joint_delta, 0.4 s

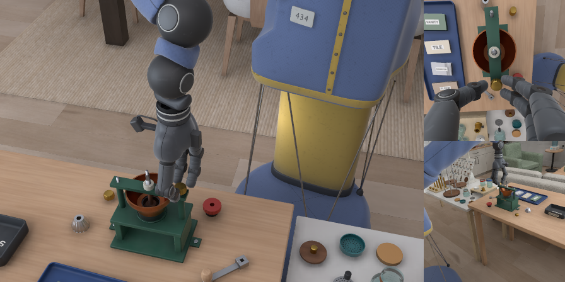R joints 126 28 -121 108 -69 26 -16, 732 -121 186, 0 1 -100, -100 -5 0, 25, tips 0 -24 176, 15 23 178, -15 23 178. Torso joints 525. Camera 1332 227 925, -68 -31 -67, -41 91 0

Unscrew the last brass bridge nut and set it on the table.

R475511536498463486939501t500500500i500500500m500500500 T501
